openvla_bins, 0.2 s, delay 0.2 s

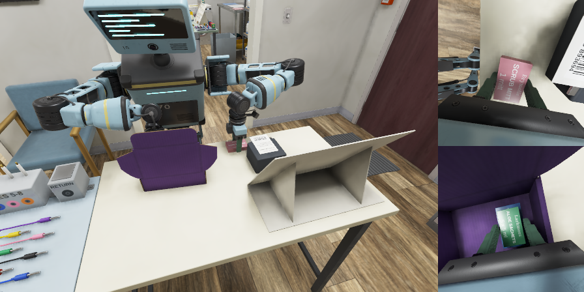R -221 81 826, 9 96 26, -99 12 -10, 51. L 79 -5 963, 2 78 63, 21 61 -76, 55. Base. Camera 618, -2 -78 -62

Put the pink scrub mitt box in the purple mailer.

118 115 118 132 128 128 140 106 122 104 127 130 130 124 128 128 128
